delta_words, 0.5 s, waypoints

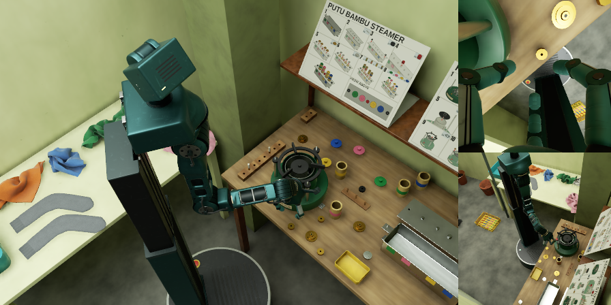R 82 1520 878, 1 100 0, -53 0 -85, 58, tips 0 -38 152, 32 18 152, -32 18 152. Base. Camera 1648, -8 79 61, 99 11 0

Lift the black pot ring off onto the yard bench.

R right 26 up 95 away 91 ccw 5 tipleft 1 open 1t500500500i500501500m500501500 B500500500
